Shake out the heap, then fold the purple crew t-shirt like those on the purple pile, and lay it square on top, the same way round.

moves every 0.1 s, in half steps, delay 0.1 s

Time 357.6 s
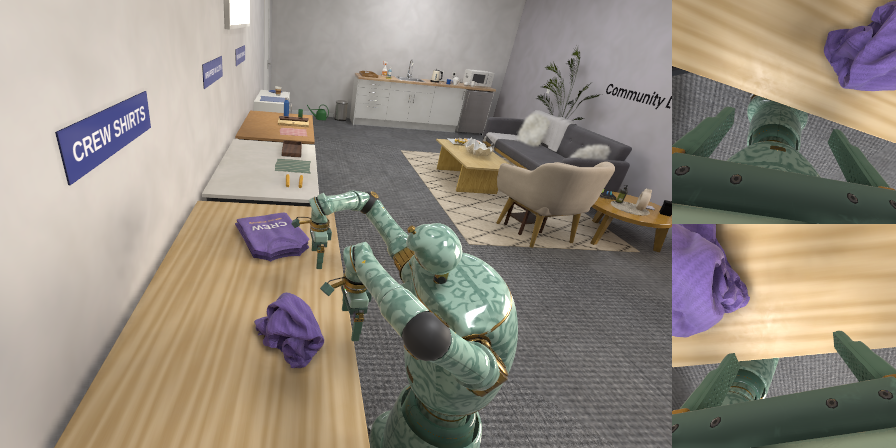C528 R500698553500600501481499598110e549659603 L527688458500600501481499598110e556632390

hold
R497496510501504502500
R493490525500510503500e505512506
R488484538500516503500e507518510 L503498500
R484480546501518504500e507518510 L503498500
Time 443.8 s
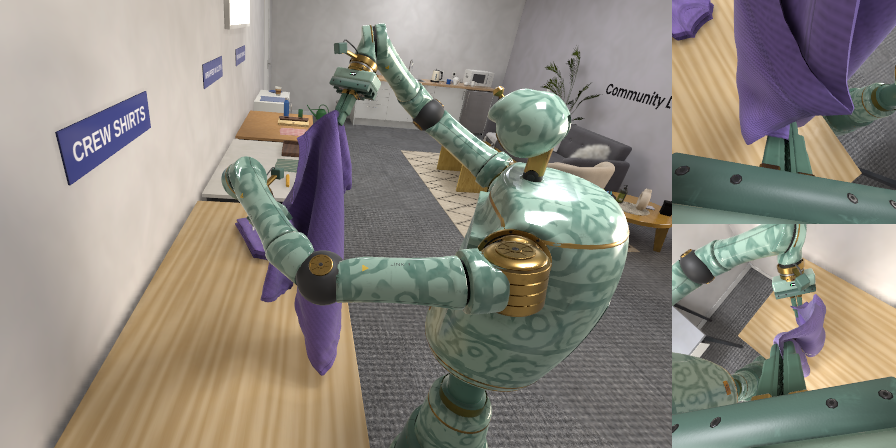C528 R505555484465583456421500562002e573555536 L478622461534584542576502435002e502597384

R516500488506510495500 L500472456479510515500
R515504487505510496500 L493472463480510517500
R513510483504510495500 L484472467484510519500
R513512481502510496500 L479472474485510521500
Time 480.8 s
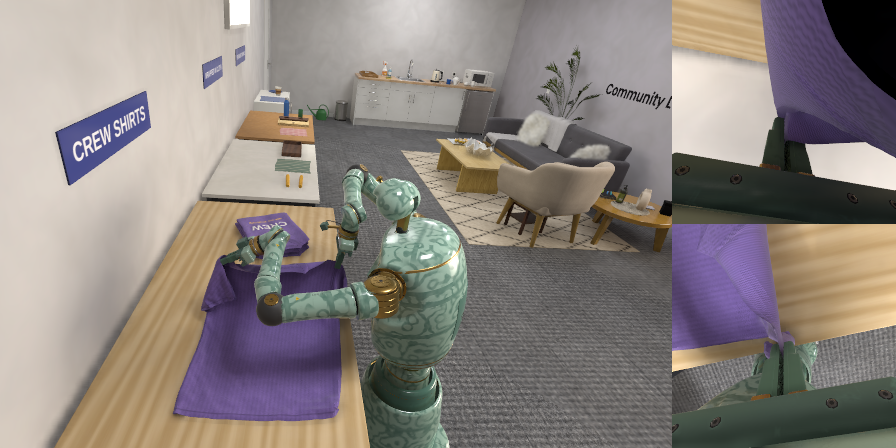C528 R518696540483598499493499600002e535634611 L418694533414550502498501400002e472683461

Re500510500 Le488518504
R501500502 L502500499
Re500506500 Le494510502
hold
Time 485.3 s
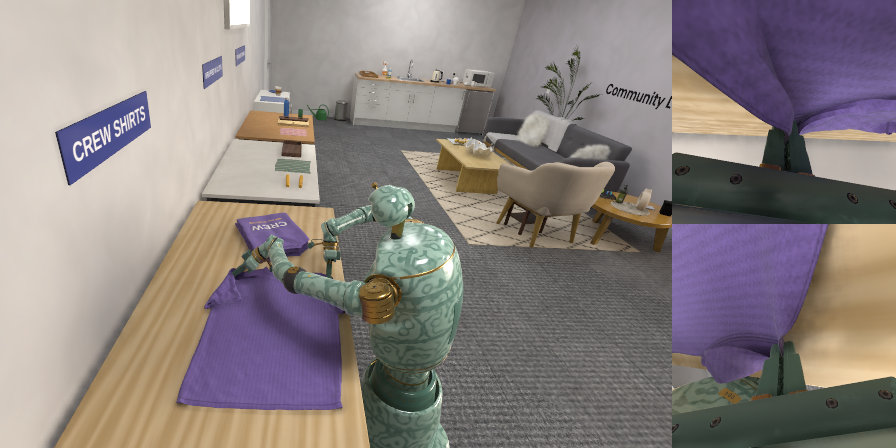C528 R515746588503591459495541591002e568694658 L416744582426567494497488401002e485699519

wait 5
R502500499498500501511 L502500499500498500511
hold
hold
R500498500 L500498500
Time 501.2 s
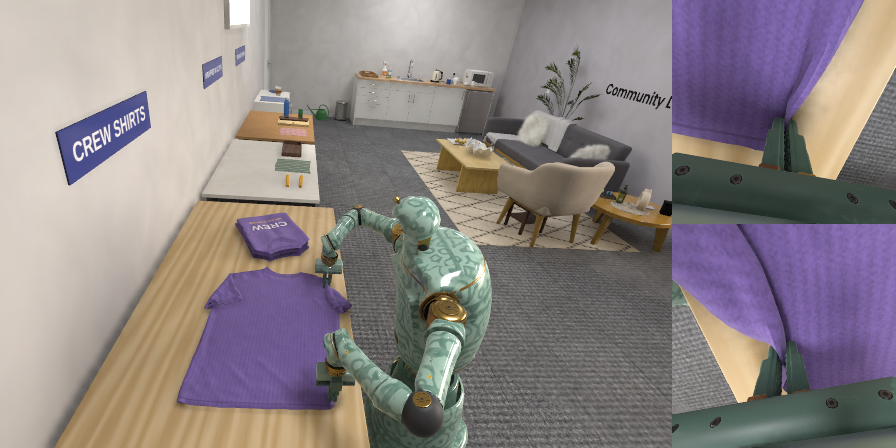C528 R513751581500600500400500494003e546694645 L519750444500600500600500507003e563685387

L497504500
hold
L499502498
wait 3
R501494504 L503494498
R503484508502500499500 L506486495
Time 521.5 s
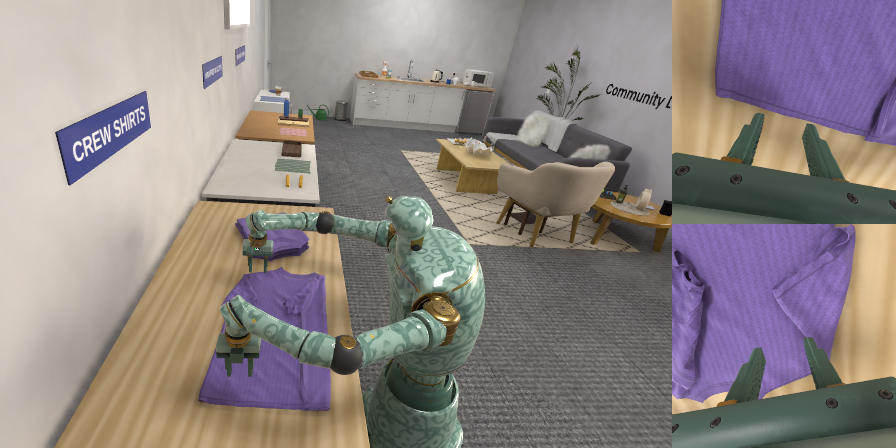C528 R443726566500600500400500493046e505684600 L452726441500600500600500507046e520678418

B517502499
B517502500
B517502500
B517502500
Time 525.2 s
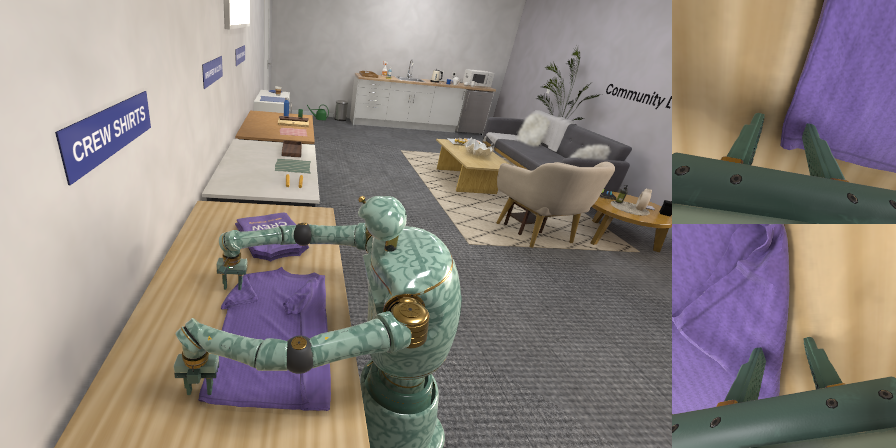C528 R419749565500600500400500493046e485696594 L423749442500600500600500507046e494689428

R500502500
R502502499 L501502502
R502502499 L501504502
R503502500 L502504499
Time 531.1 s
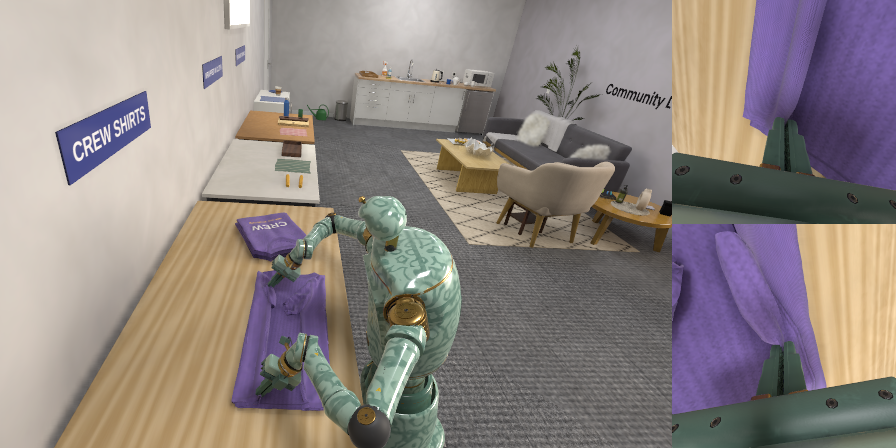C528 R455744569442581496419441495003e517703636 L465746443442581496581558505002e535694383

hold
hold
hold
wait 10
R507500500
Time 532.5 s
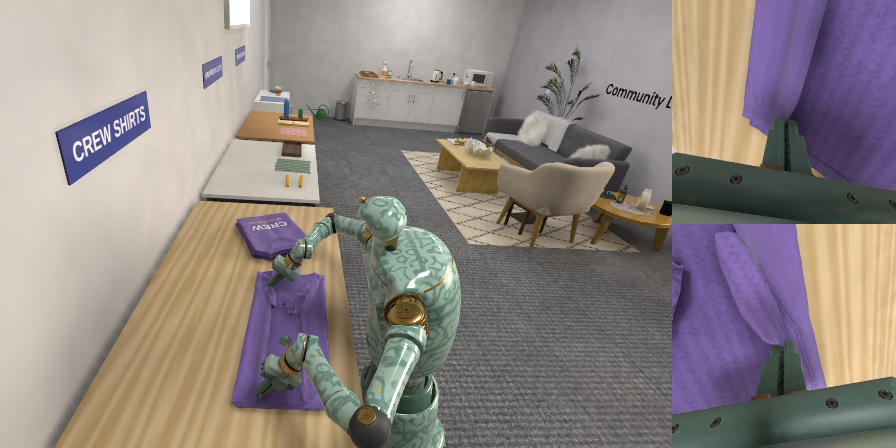C528 R455744569442581496419442495003e517703636 L465746442442581496581558505002e535694383

R514500502 L504500499
R518500504 L507500500
R520498503 L507498500
R521500505 L507498500
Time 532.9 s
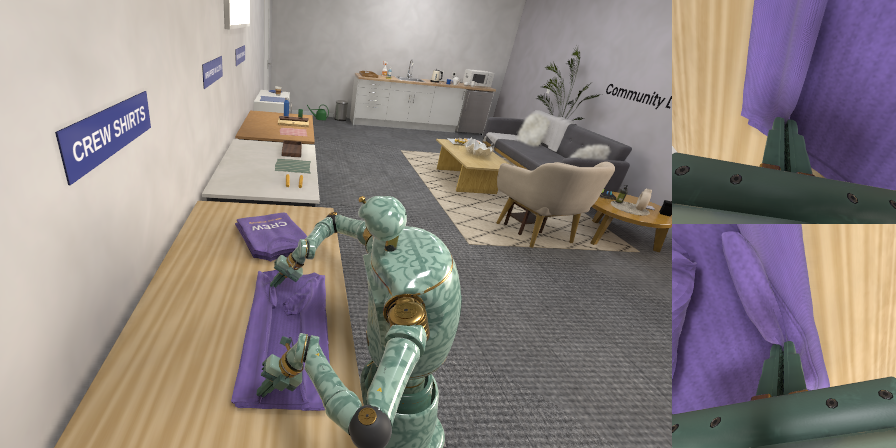C528 R458744569442581496419441495003e518702637 L466746442442581496581558505002e536694383

R521500505 L507498500
R520500503 L507500500
R516500501 L506500501
R508500501
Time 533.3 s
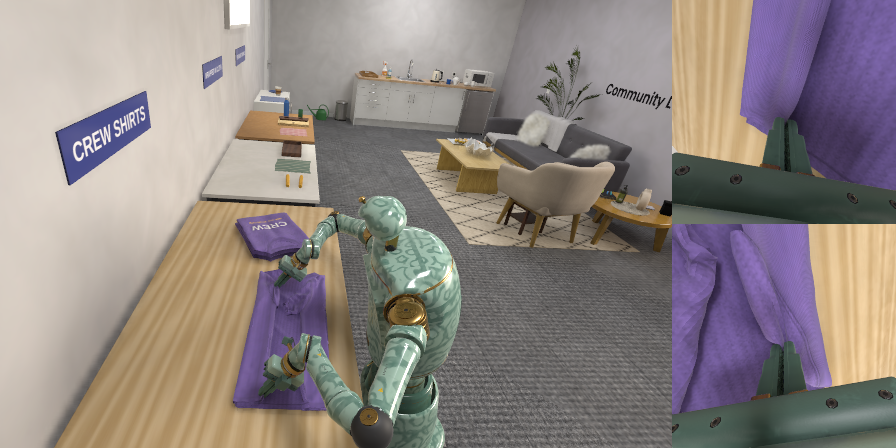C528 R462744569442581496419441495003e521702639 L467746442442581496581558505002e537693382

hold
hold
L502498499
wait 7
R503498500501502502510 L501500502498500501510
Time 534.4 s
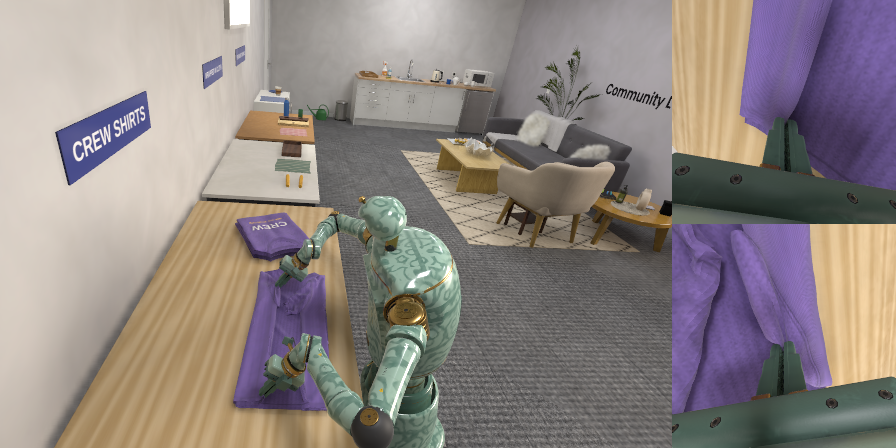C528 R462745570442581496419441495003e521702639 L467746442442581496581558505002e537693382

R503496500501500502509 L503498500
R503496500500500500512 L503496500500500500517
R503494500 L503494500
R504492502500500497500 L506492501
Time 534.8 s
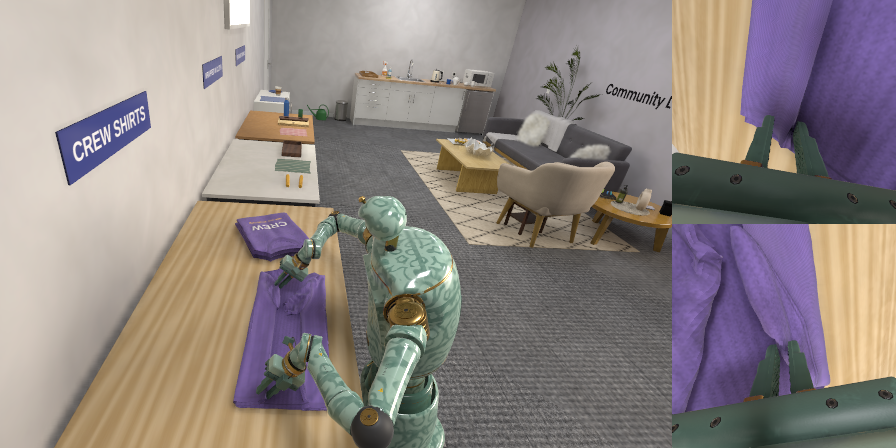C528 R463744570441581496419441495012e521702639 L468746442442581496581559505024e537693382

R511482502502500489500 L516482501500500493500
R521472502502500482500 L524472502500500483500
R526464501502500476500 L527466503502500479500
R524464502502500476500 L527466503504500478500e493468500
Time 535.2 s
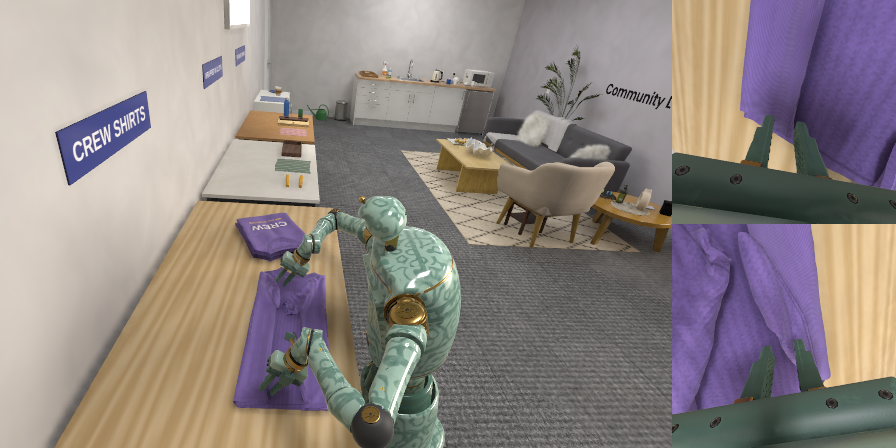C528 R466740570449586497414449494024e520699639 L471742443448585496585552505024e537691382

R524462502504500475500 L528466502502498476500
R526464501502500476500 L526468501502498479500
R523472494500506483500 L514474495502494486500
R520480483499514491503 L499482488504486492503
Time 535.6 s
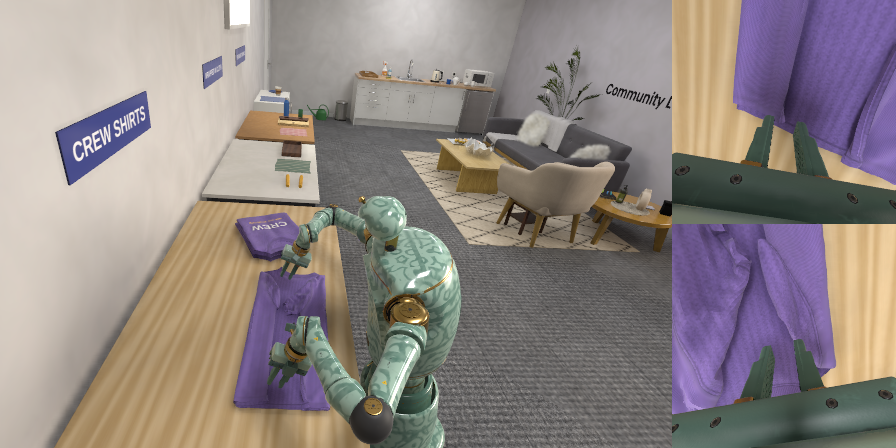C528 R471732570464593498407464495024e516693638 L476735443462592497592539507024e535685382

R519482474498518494500 L490486483504482495500
R519482472498522494500 L486486481504478495500
R522478469497524492500 L485484479505476494500
R525476467497526492503 L485482476505474494503
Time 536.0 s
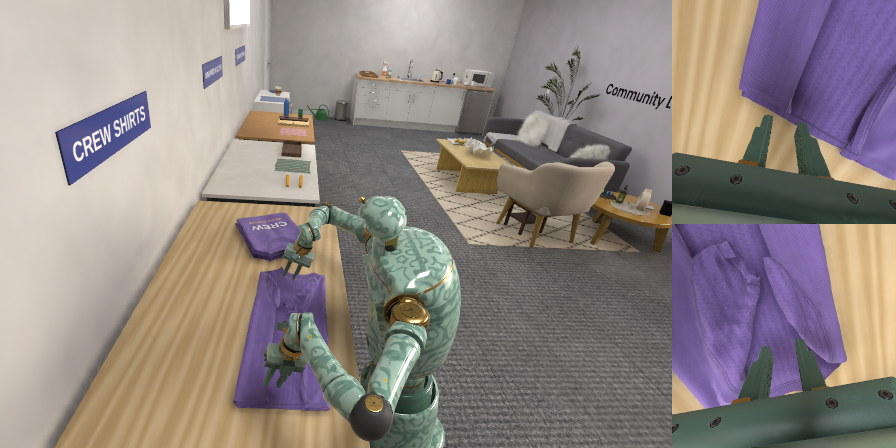C528 R475728564469595501405469509027e509689634 L474732439466594495592534521027e535683382

R528474460497528492500 L484480474505472494500
R530474459496530491503 L483478473507470493503
R531472458496532491500 L481478470507468493500
R532470455496534491500 L481476470506468491500
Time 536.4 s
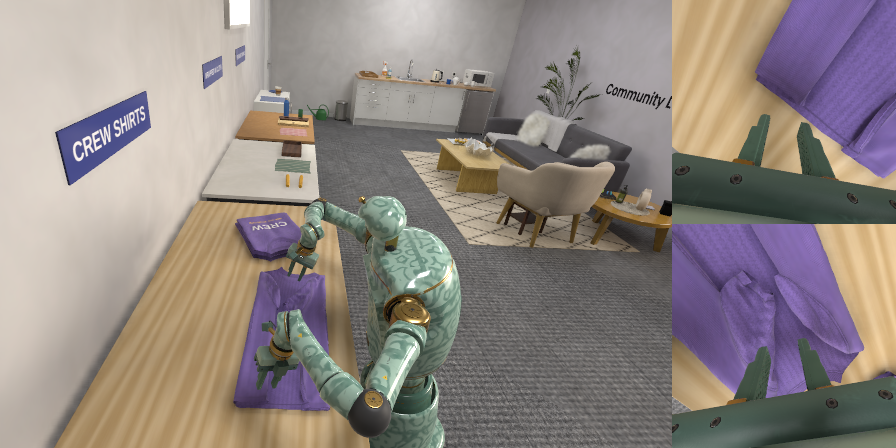C528 R480723556475597504408475529033e501681626 L470728434473596494587527541033e533681383

R533470454496534491500 L481476470506468491500
R535470453493534490504 L481474470507466493504
R535468453493534490500 L481474470507464493500
R534468451493536490503 L481474470507464493500
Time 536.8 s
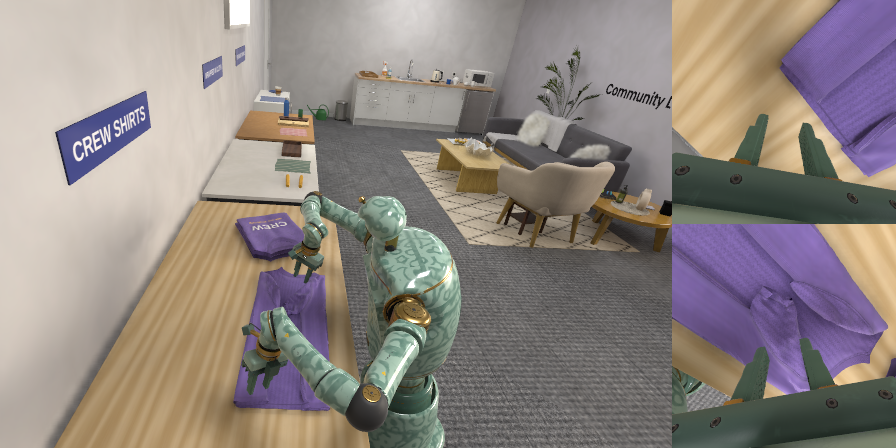C528 R487717546482598505417482552037e494669616 L466723427481598493575519563037e531678384

R532470452496534491500 L479476471507466493500
R532470452496532491500e488460452 L480476472506468491505
R532470455494532492500 L482476471506468491500
R530472456494532492504 L483476473507470493500
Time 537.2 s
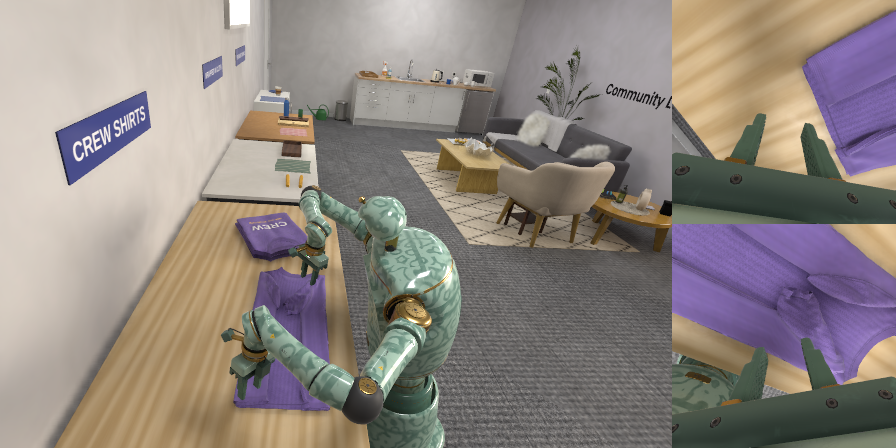C528 R494710535490599505431489572040e491659605 L461718421490599494558511581042e529675386

R528474460494528492500 L484478474505472494500
R526476461494526492500 L484480477505472494503
R524478465495524494500 L486482481504476495500
R521480468496522495500 L487482482504478495500
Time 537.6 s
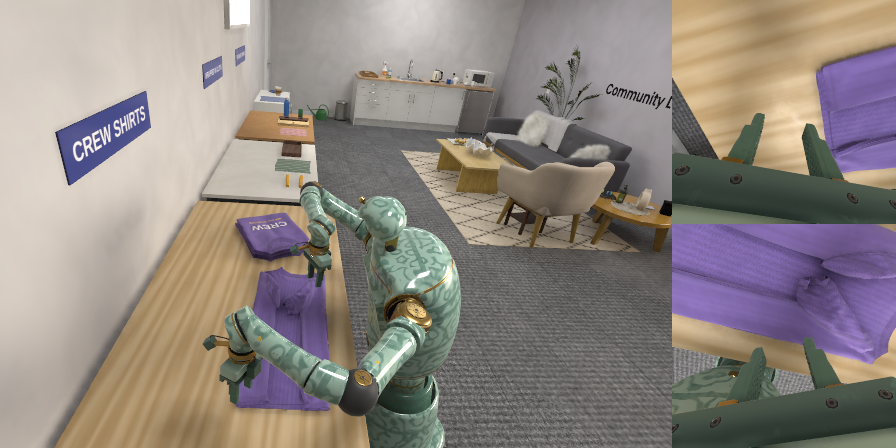C528 R499705526496600502448496585044e491651597 L458714416496600497541504591045e526672388

R521480470496520495500 L488486484504480495500
R517484476496516495503 L491488487503484498500
R511492487498510497500 L494492492502490499500
R505496496
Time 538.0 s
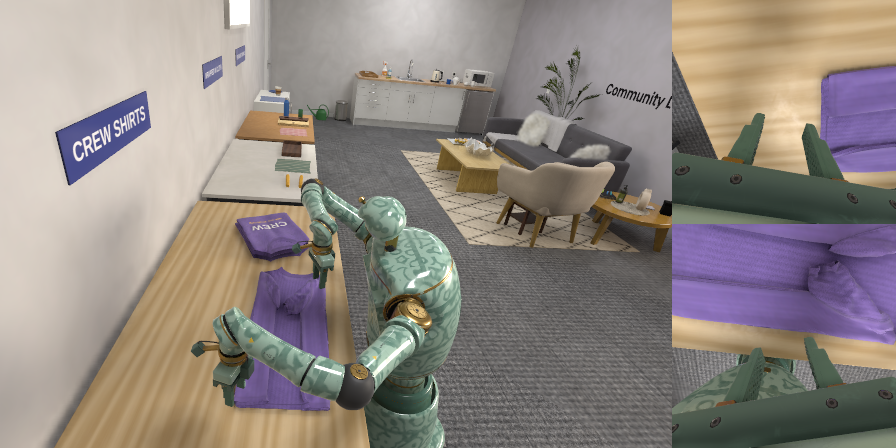C528 R503701521499600501459499591047e492646592 L455711413499600500528500596045e524669389

hold
L503498500
hold
hold
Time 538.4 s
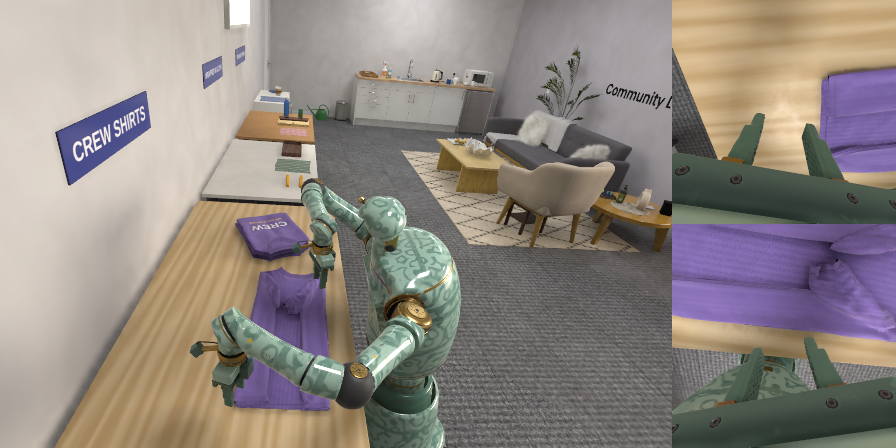C528 R503701520500600500460500592047e492645591 L455711412500600500528500596045e523669390

hold
B500502499
B499508497
B497518493
B495527490
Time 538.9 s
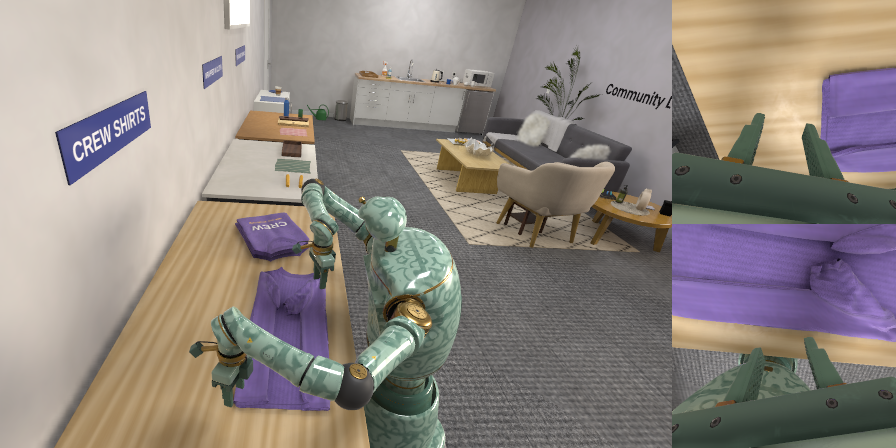C528 R503701519500600500461500592047e493645590 L455711411500600500528500596045e523669389

B494535486
B493542484
B493547481
B492551480
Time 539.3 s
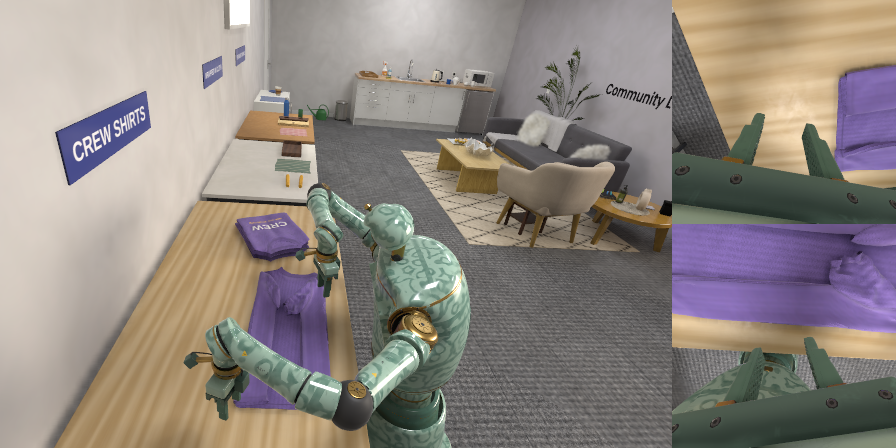C528 R507701507500600500464500593047e499645580 L454711402500600500532500595045e522669377

B492553479
B492553479
B492552480
B492548482
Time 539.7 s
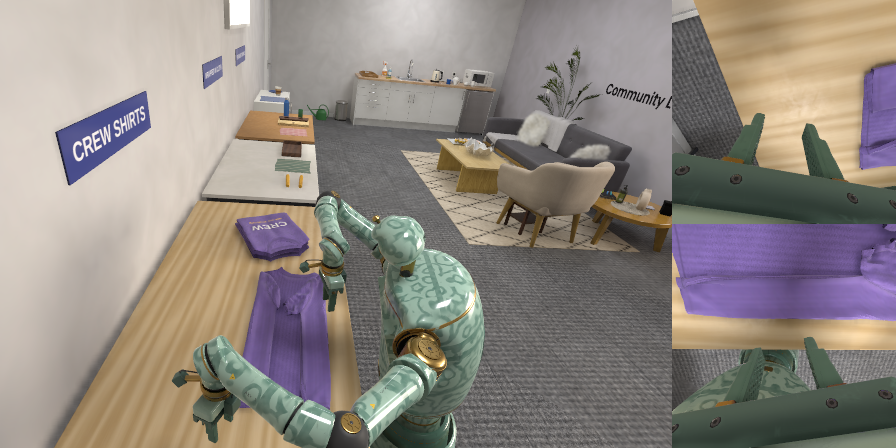C528 R512701490500600500470500595047e507645564 L452711388500600500538500592045e518669360

B493543484
B494536486
B495528489
B497519492
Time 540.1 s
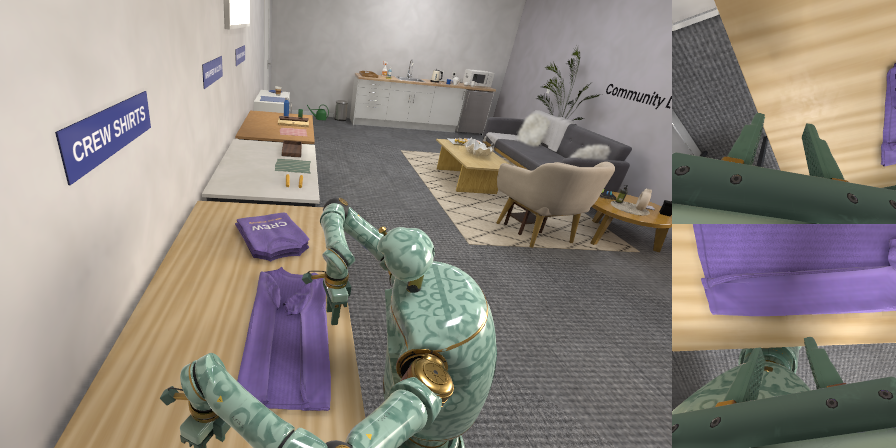C528 R514701477500600501475499597047e514645550 L450711377500600500542500591045e514669346

B498510496
R500500503
hold
L501498502
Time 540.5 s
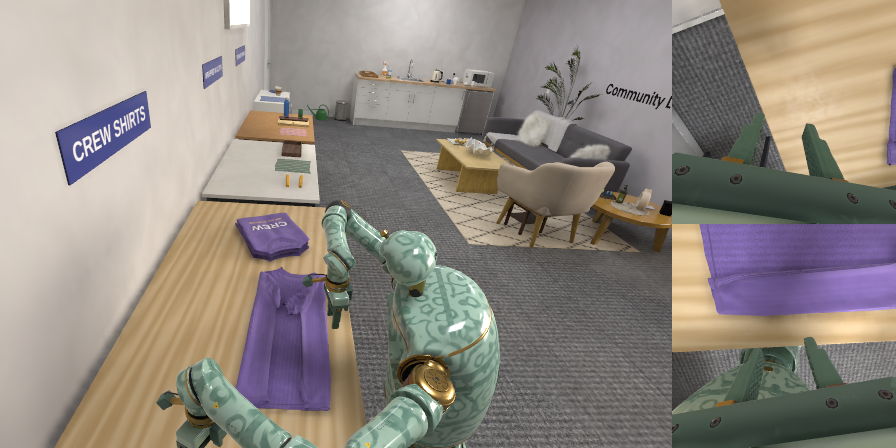C528 R515701474500600500476499597047e516645546 L450711375500600500543500590045e513669342

hold
hold
hold
R502502499 L502500503500500500503
R499512486500502500500 L504508522500494500500
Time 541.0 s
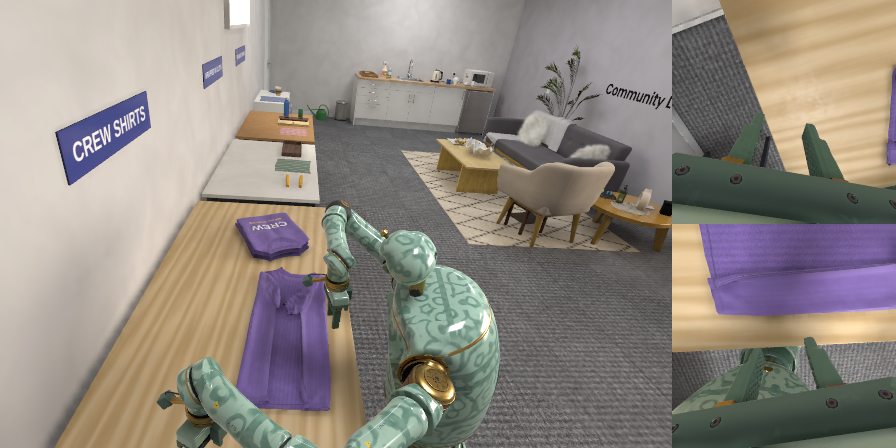C528 R515701474500600500476500597047e516645546 L450711375500600500543500590045e513669342

R498524470500504500500 L506518543500488500500
R494536457500506500500 L507526561500484500500
R493542449500506500503 L510530572500482500500
R492548441498508501500 L510534582500480500500
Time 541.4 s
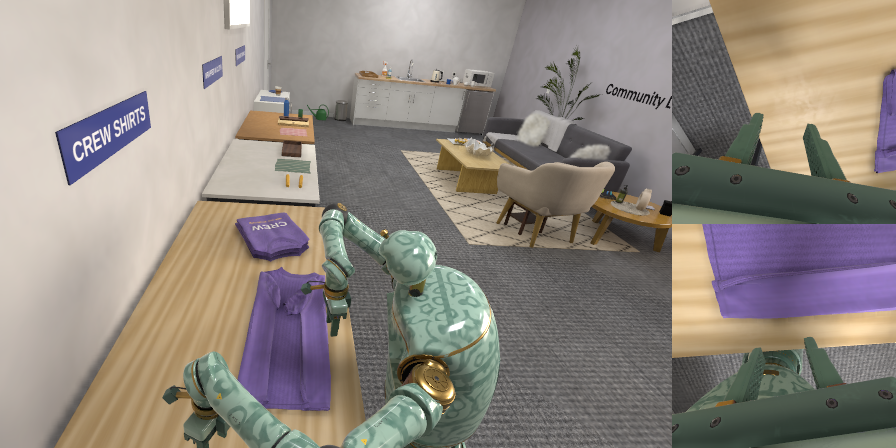C528 R514706469500600501478499598047e513647540 L451714383500600500536500593048e511670344

R493552436498508501503 L511536588500478500503
R494556433498508501500e473540431 L513540594500476500500
R493558431498508501500 L513542597501474502500
R491558433497508500500 L512540595501476502500
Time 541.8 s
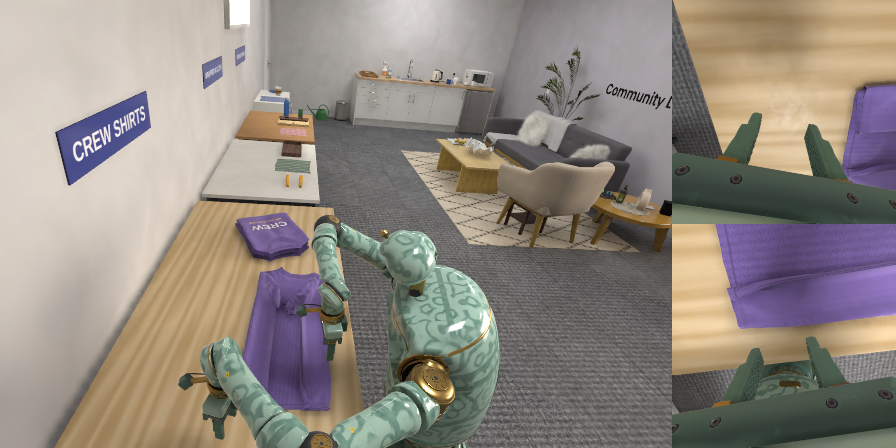C528 R512717455500600501484499599051e507653526 L453722402500600499521501598051e505670351

R491554433498508501503 L512536592501476502503
R493550439498508501500 L510534586500478500500
R494546443498508501500 L509534577500480500500
R495538452498506501500 L508528566501484502500
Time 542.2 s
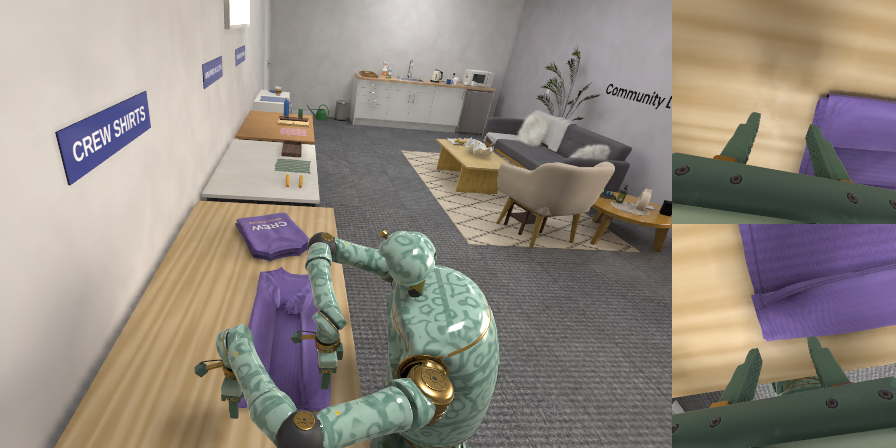C528 R510729442500600501489499599054e504661512 L456731422500600500503500600054e498672362

R496530461498504501500 L509522553501488502500
R498518477 L505512531500492500500
hold
hold
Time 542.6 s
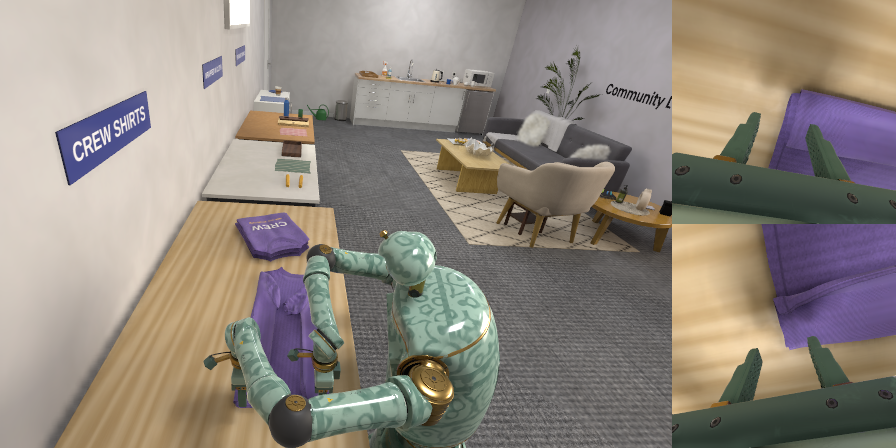C528 R509736434500600500493500600054e504666504 L457736433500600499494501600054e494673371

hold
hold
hold
R500508500500502500500 L501508502
R498518501 L502518503501500502500
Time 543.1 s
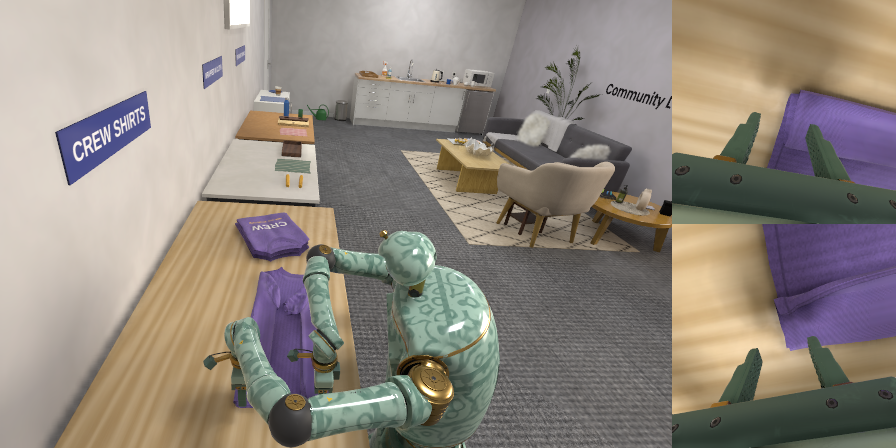C528 R509736434500600500493500600054e504666504 L457736433500600500493500600054e494673371

R498528501 L502528506
R500532503e496530501 L502532506
R500534503 L502534506
R500532503 L502532506
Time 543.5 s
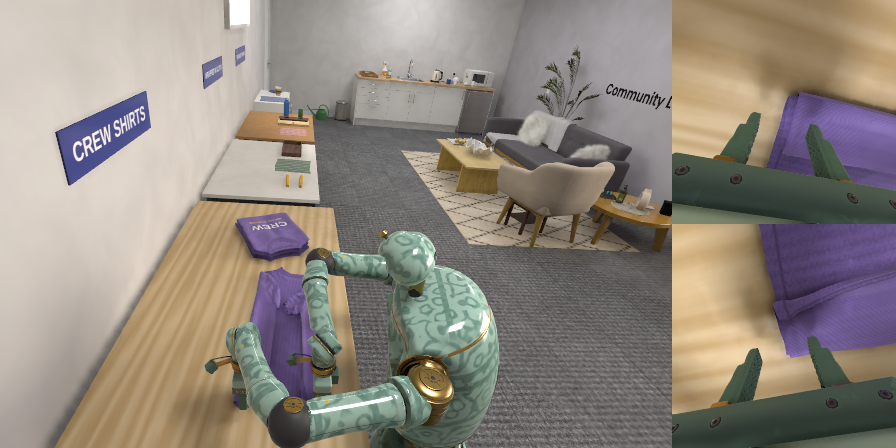C528 R508741434500600500494500600054e503670504 L457741434500600500493500600054e493676371

R498530501 L502528506
R498522501 L501522504
R501512502 L501512502
L501504502
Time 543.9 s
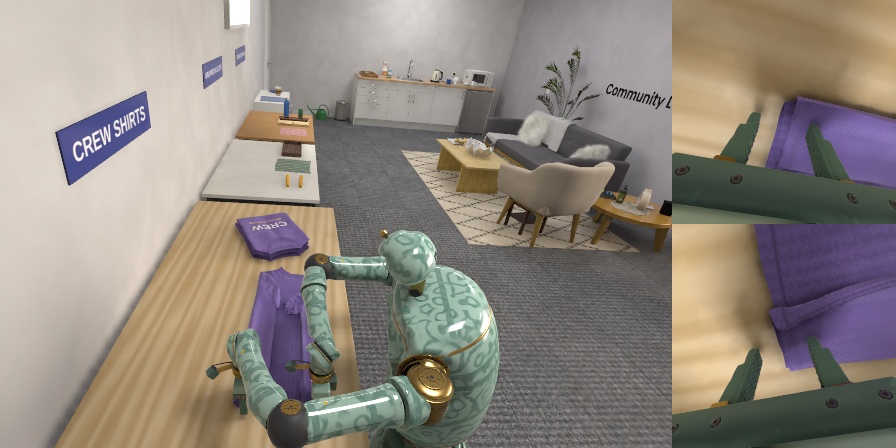C528 R508748434500600500494500600054e502675504 L457748435500600500493500600054e493680373

hold
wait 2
R500500500 L502500499
R500502500 L502502499
R502504499 L501504502
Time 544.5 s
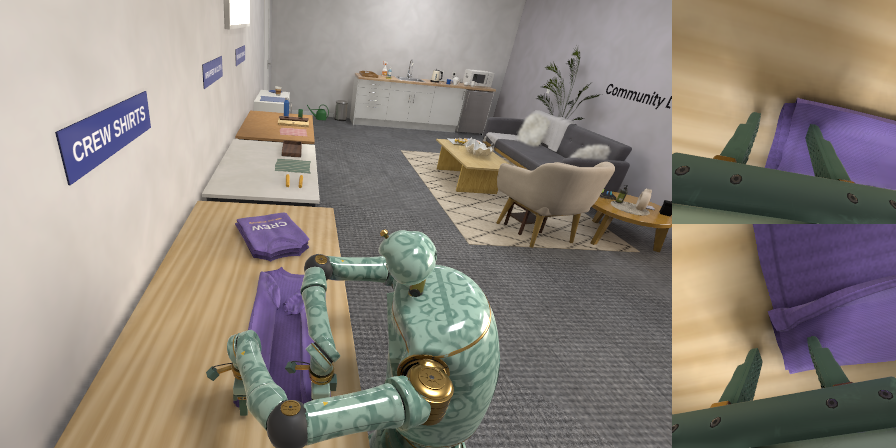C528 R508749434500600500494500600054e502675504 L457749435500600500493500600054e493680373

R503504500 L501504502
R503504500 L500504500
R502504499 L502504499
R502504499 L502506499
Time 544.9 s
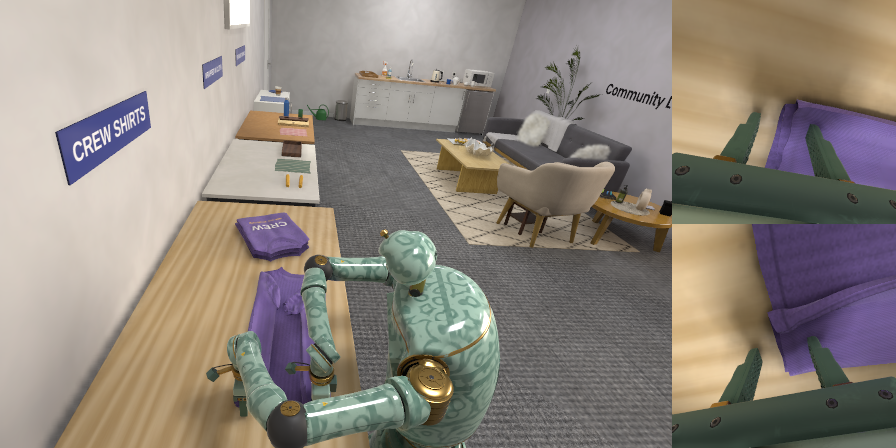C528 R508750434500600500494500600054e502676504 L457750435500600500493500600054e493681373

R500504500
L500504500
R500504500
hold
R501502502500500500494 L502504499500500500494
L501504502
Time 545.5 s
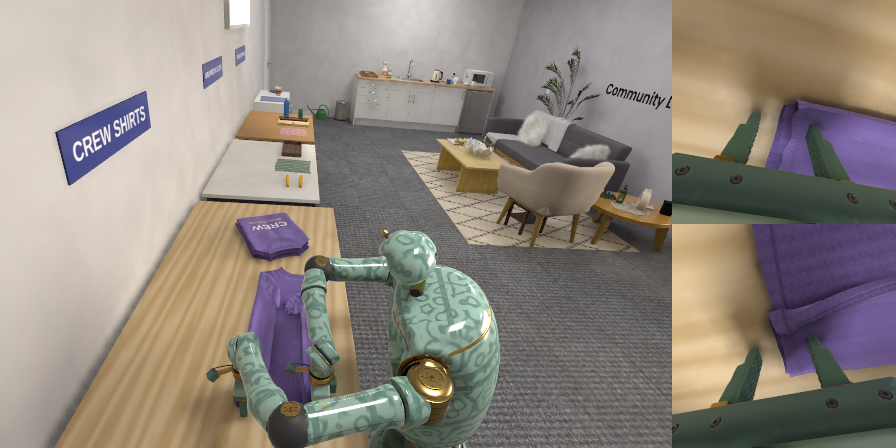C528 R508750434500600500494500600054e502676503 L457750435499600501493499600054e493681373

R501502504499500498491 L501504504497500500493
R500502507 L500504507
R500502510500500500493 L500504507499500498493
R500504510 L500504507
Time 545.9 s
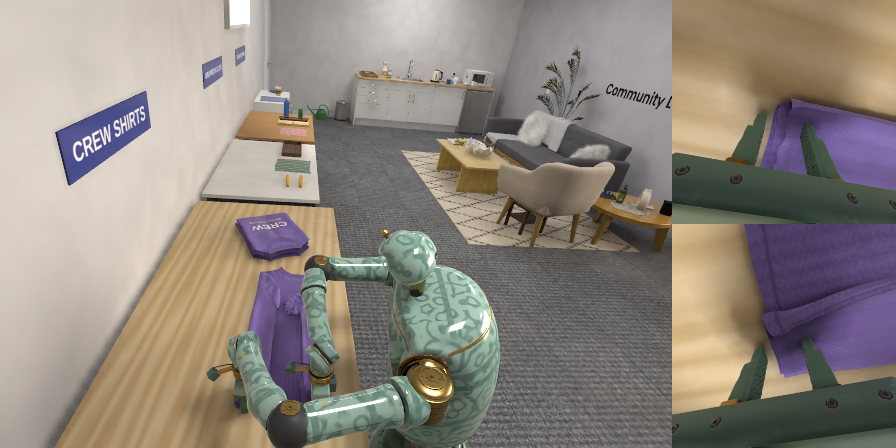C528 R508750435500600500494500600041e502676504 L457750436500600501493499600041e493681374

R499504508498502501493 L499504506500500500491
R499502508 L500504507
R499502508499500498490 L500504507498500501494
R499504508 L500504507
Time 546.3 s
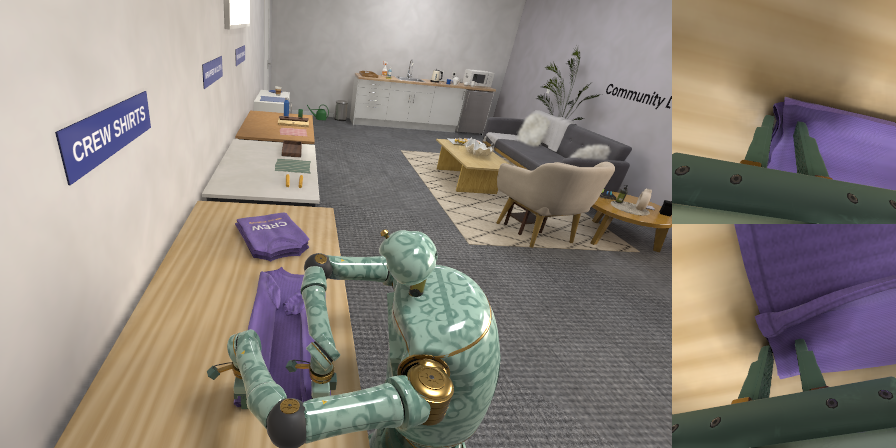C528 R508750437500600500494500600027e502675506 L457750438500600501493499600025e492681375

R499504508500500500496 L500504507497502500493
R500504510 L500504507
R500504510500500500494 L500504507500500500495
R500502510 L499504508
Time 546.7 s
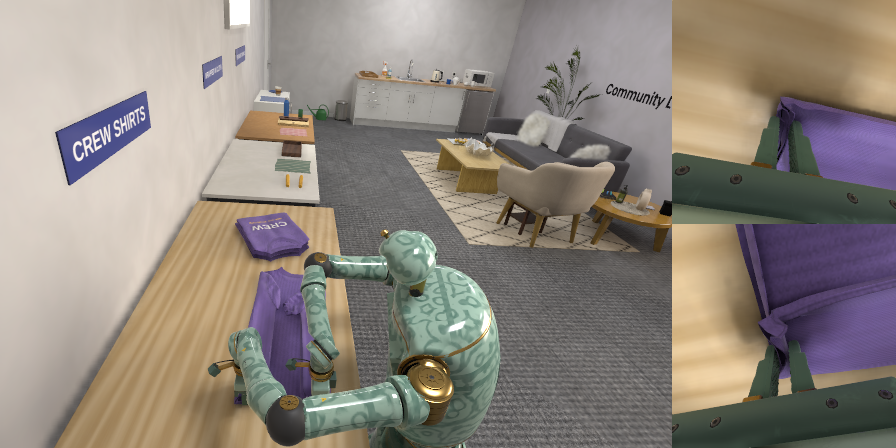C528 R508750438500600500494500600013e502675507 L457750440500600500494500600012e492681376

R499504508 L499504508
R499504508 L500504507
R499504508 L500504507
R499504508
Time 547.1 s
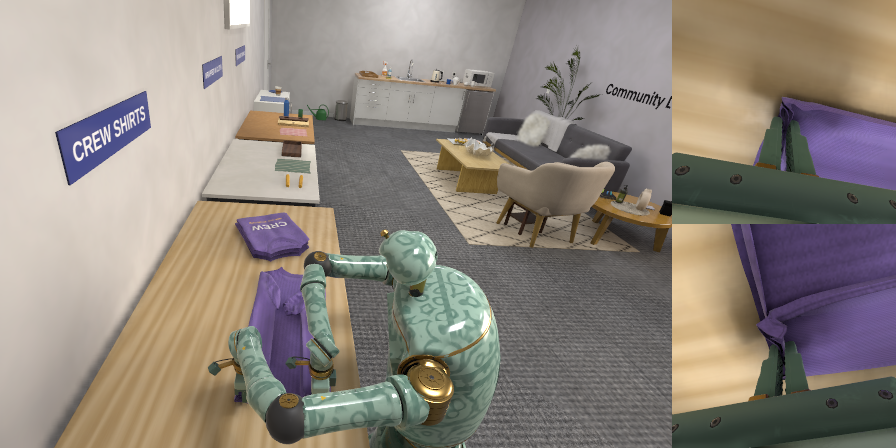C528 R508750440500600500494500600005e502675509 L457750441500600501493499600007e491681378

hold
L501504502
hold
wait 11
R500502503500500500508 L501502502500500500506
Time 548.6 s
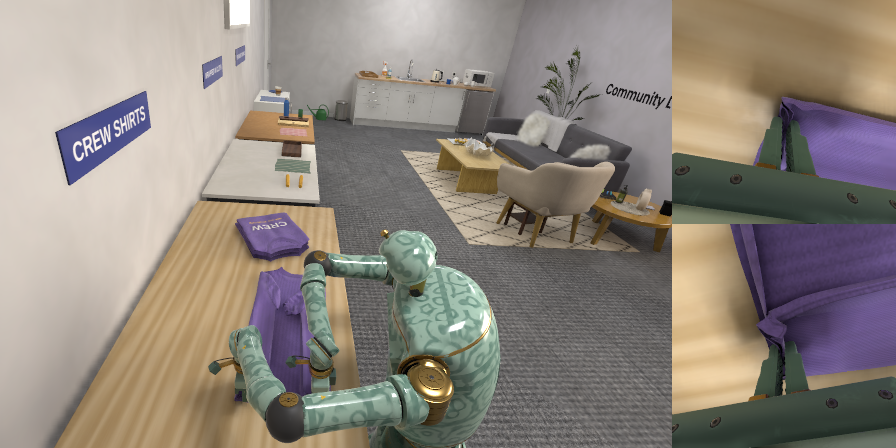C528 R508750441500600500494500600005e502675510 L457750442499600501493499600007e491681378

R500502503500500500495 L501502502500500500495
L501502502500500500494
L500502500499500498495
R500502500
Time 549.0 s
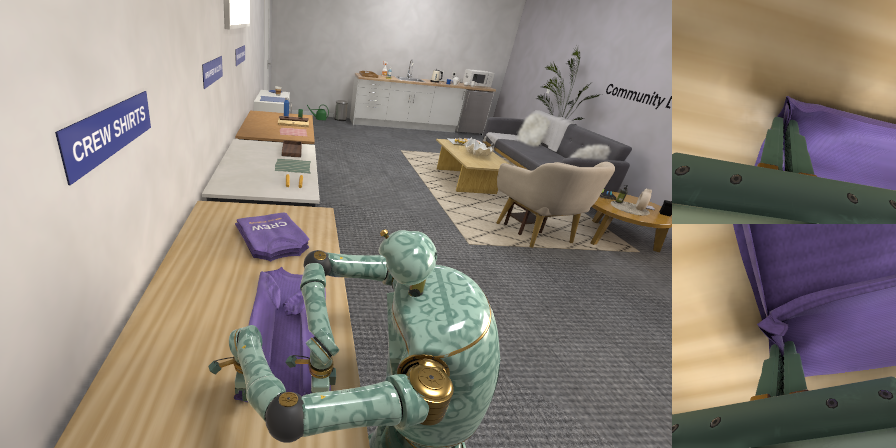C528 R508750441500600500494500600003e502675510 L457750442500600501493499600005e491681378

L500502500500502500500
hold
hold
L503502500
hold
